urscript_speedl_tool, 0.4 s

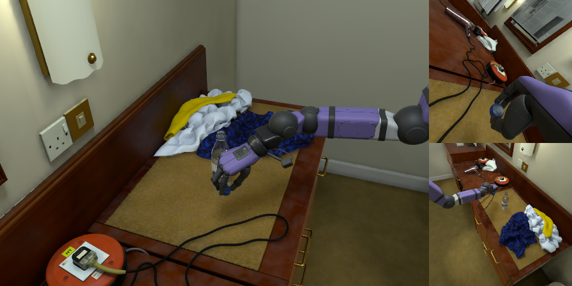R 14 694 769, -29 95 5, -86 -24 -45, 24, tips 16 28 121, 24 66 123, 6 67 122, -8 29 68, -16 30 59. Base. Camera 823, -2 57 82, 100 3 0

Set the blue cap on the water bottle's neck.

speedl(in_tool([-0.129, 0.000, -0.161, -0.46, -0.32, -0.13]), a=5)
rq_move(230)
set_thumb([0.000, 0.000, 0.000])
set_index([0.000, 0.000, 0.000])
set_middle([0.000, 0.000, 0.000])
set_ring([0.000, 0.000, -0.005])
set_little([-0.001, 0.002, -0.002])
set_base([0.000, 0.000, 0.000])
